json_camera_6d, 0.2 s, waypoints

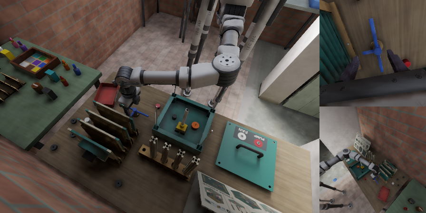R -137 8 785, -2 54 84, 44 -75 50, 70. Base. Camera 748, 3 -54 -84
{"arm": {"position": [-0.137, 0.008, 0.785], "rotation": [-0.897, -0.383, 0.222, 0.442, -0.747, 0.496], "gripper": 0.070}, "base": [0.000, 0.000, 0.000]}

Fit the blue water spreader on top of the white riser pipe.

{"arm": {"position": [-0.138, 0.015, 0.795], "rotation": [-0.897, -0.382, 0.221, 0.441, -0.748, 0.497], "gripper": 0.070}, "base": [0.000, 0.000, 0.000]}
